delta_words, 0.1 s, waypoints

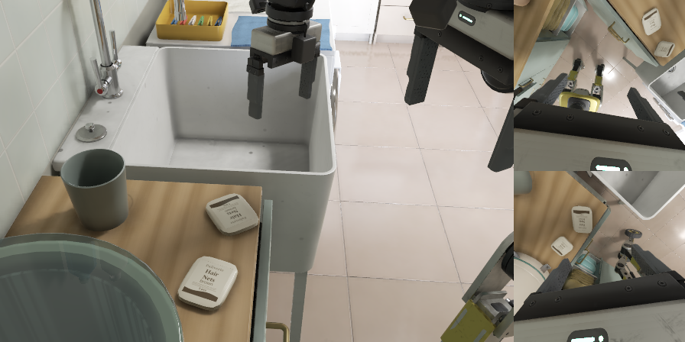R 45 435 718, -4 99 -11, 70 11 70, 110. L 194 271 410, 0 100 0, -41 0 91, 110. Camera 668, 1 63 78, 100 -1 0

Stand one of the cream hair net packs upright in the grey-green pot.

R left 14 down 31 away 14 tipnear 2 cw 28 tipright 4 L right 0
